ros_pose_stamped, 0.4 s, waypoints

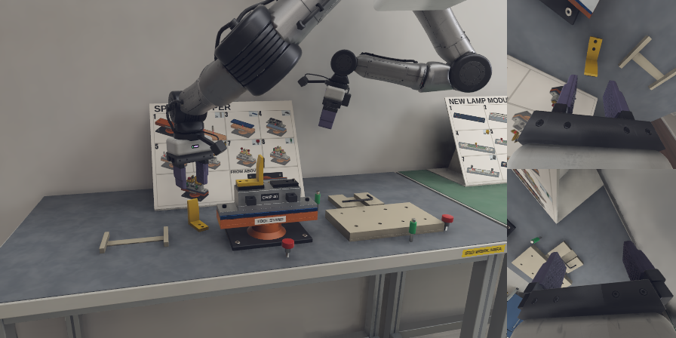R 189 -233 209, 23 0 -97, 0 -100 0, 94. L 492 113 112, -1 0 -100, 67 75 0, 44. Base. Camera 179 923 392, 19 -94 -28, -98 -20 0
right_pose: {position: {x: 0.1886, y: -0.2332, z: 0.2089}, orientation: {x: 0.994, y: -0.001, z: 0.114, w: 0.002}}
right_gripper: {position: 0.0940}
left_pose: {position: {x: 0.4915, y: 0.1133, z: 0.1120}, orientation: {x: -0.356, y: -0.934, z: 0.000, w: 0.004}}
left_gripper: {position: 0.0444}
base: {forward: 0.0000, left: 0.0000, turn_left: 0.000}

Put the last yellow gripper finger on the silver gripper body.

right_pose: {position: {x: 0.1886, y: -0.2332, z: 0.2088}, orientation: {x: 0.994, y: -0.001, z: 0.114, w: 0.002}}
left_pose: {position: {x: 0.4922, y: 0.1115, z: 0.0319}, orientation: {x: -0.364, y: -0.931, z: -0.001, w: 0.002}}
base: {forward: 0.0001, left: 0.0000, turn_left: 0.000}
